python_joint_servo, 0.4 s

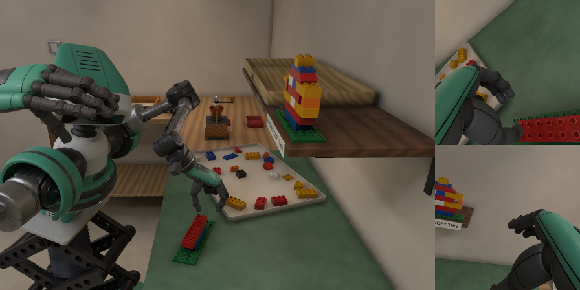R joints 13 92 74 91 105 -82 23, 404 -441 464, 58 42 -70, 80 -12 59, 96, tips 15 -12 123, 21 106 124, 4 106 125, -13 107 122, -28 104 102. L joints 135 10 -101 100 80 -89 106, 507 -67 84, 2 0 -100, -96 -29 -2, 40, tips 15 -19 124, 24 -74 125, 6 -74 125, -10 -40 63, -22 -40 56. Torso joints 132. Base. Camera 683 -866 621, -17 91 -39, 98 19 1
right.servo_j([0.222, 1.608, 1.288, 1.594, 1.837, -1.435, 0.394])
right.gripper.move(0.096)
right.move_thumb(0.015, -0.012, 0.123)
right.move_index(0.021, 0.106, 0.124)
right.move_middle(0.004, 0.106, 0.125)
right.move_ring(-0.013, 0.107, 0.122)
right.move_little(-0.028, 0.104, 0.102)
left.servo_j([2.353, 0.166, -1.760, 1.753, 1.401, -1.562, 1.851])
left.gripper.move(0.040)
left.move_thumb(0.015, -0.019, 0.124)
left.move_index(0.024, -0.074, 0.125)
left.move_middle(0.006, -0.074, 0.125)
left.move_ring(-0.010, -0.040, 0.063)
left.move_little(-0.022, -0.040, 0.056)
torso.move(0.132)
base.move(0.000, 0.000, 0.000)

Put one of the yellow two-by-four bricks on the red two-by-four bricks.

right.servo_j([0.223, 1.611, 1.289, 1.591, 1.838, -1.435, 0.393])
left.servo_j([2.349, 0.255, -1.860, 1.670, 1.481, -1.729, 2.100])
left.gripper.move(0.039)
left.move_index(0.023, -0.074, 0.125)
left.move_ring(-0.010, -0.040, 0.066)
left.move_little(-0.022, -0.040, 0.058)
